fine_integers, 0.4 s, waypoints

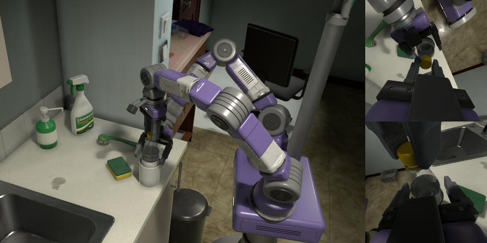R 472 41 124, 19 89 -41, 98 -21 0, 90. L 470 34 223, 0 0 -100, -65 76 0, 33. Camera 298 1084 986, 5 -83 -55, -99 -12 9
47209,4141,12425,-16959,-13721,-11001,8979,46972,3407,22299,10845,-29482,-65,3296

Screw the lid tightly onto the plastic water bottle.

47175,4165,12415,-16947,-13729,-10993,8979,46985,3428,22294,10829,-29432,43,6304
